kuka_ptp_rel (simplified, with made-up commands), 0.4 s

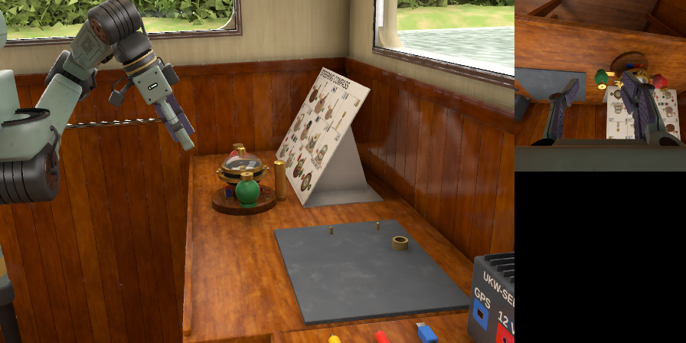R joints -81 106 40 138 64 100 113, 525 21 1029, 42 3 -91, 0 100 4, 70. Torso joints 578. Base. Camera 437 -937 1266, 22 92 -32, 97 -25 -4

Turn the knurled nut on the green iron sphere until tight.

END
